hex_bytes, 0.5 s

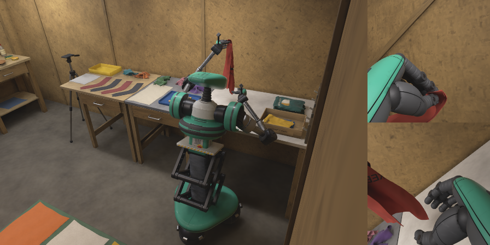R 372 965 1997, -52 22 83, 85 0 53, 47, tips 15 16 125, 21 78 125, 4 77 126, -13 78 122, -27 80 110. L 314 606 2139, 84 9 53, 53 0 -85, 0, tips 16 -38 125, 22 -50 125, 5 -48 125, -13 -47 121, -27 -49 109. Base. Camera 1164, -3 53 85, 100 5 0

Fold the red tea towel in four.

800800800800800800837800800800800800800800800800800800800800800800800800800800800800FFB800800800800800800800800800800800800800800800800800800
